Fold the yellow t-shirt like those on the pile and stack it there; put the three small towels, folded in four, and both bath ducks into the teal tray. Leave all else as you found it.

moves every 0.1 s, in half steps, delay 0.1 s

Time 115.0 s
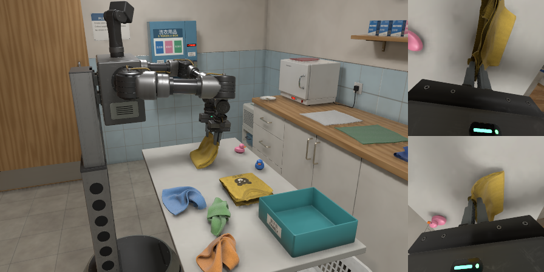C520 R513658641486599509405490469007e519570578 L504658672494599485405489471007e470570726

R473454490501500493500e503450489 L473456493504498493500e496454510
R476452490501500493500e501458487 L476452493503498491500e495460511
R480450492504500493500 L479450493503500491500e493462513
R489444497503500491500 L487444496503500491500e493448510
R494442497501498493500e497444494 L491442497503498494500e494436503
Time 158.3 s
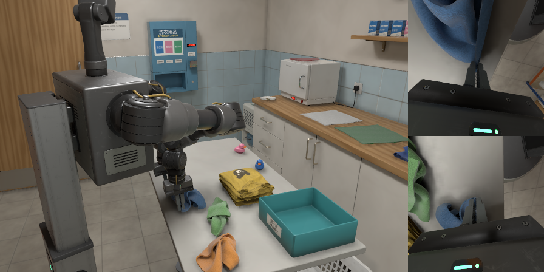C520 R474682528507600503405507469004e520583510 L457682570507600503405507469004e439583620

R526442505501494501500 L518442504501496501500
R528438505500494500500 L520438505501494501500
R531434508500494500500 L523436505501494501500
R534434508500492500500e525434483 L524434504500492500500
R535432507499490501500e525432480 L527432504500490500500
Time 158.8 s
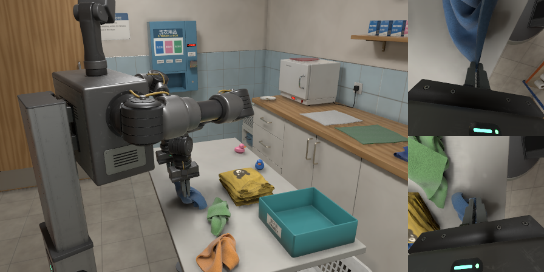C520 R480667529506600504407507465004e526571507 L462667571506600504407507465004e442571620

R540430508499490501500 L528430505499490501500
R540430508499490501500 L531430505499490501500
R541430509497490500500 L531430505499490501500
R541430509497490500500e515428470 L531428505499490501500e501432490
R541430509497490500500e509414470 L531428505499490501500e500420486
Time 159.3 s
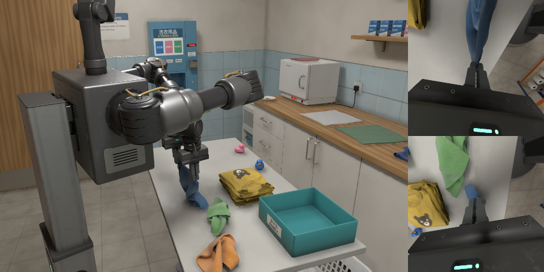C520 R490650531505600504410506458004e532555500 L469650572505600503410506458004e443556619

R541428506499490501500e508416466 L530428504499490501500e498414482
R540428505499492501500e511428463 L528428502499492501500e495424482
R540432505499492501500 L528430500499492501500
R538434507497492503500 L528432500497492503500
R537436505497492503500 L527436501497492503500
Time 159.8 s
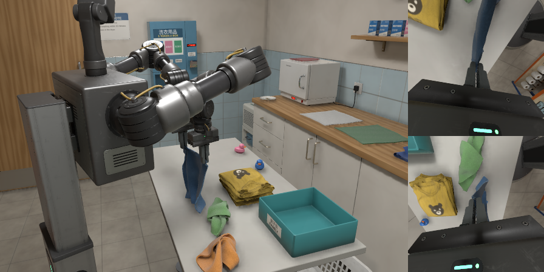C520 R498634533504600503413505452004e535537492 L475635572504600503413505452004e443538616

R535440504497492503500 L525438502497492503500
R533442504499492501500 L524442501499492501500
R531444502499494501500 L524444498499492501500e497460483
R530448501499494501500 L521450498500494503500e498452476
R528454502499494501500 L520452500500494503500e497446472
